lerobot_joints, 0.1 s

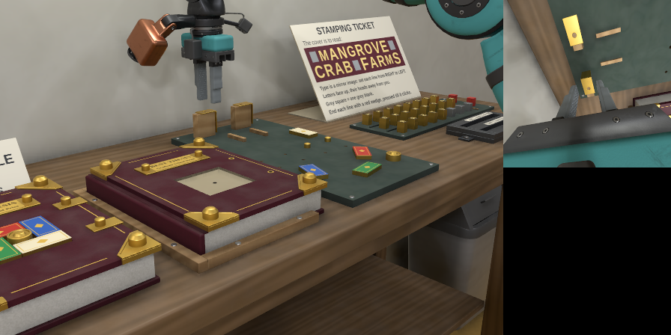R joints 1 30 64 0 86 -89, 948 -10 83, 0 0 -100, -100 3 0, 34. Base. Camera 78 705 315, 68 -65 -32, -69 -72 -1
{"j1.pos": 0.6, "j2.pos": 29.7, "j3.pos": 63.9, "j4.pos": -0.1, "j5.pos": 86.3, "j6.pos": -88.9, "grip.pos": 31, "forward.pos": 0.0, "left.pos": 0.0, "turn_left.pos": 0.0}

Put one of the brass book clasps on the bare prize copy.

{"j1.pos": 0.6, "j2.pos": 29.7, "j3.pos": 64.6, "j4.pos": -0.1, "j5.pos": 85.6, "j6.pos": -88.8, "grip.pos": 31, "forward.pos": -0.2, "left.pos": 0.0, "turn_left.pos": 0.0}
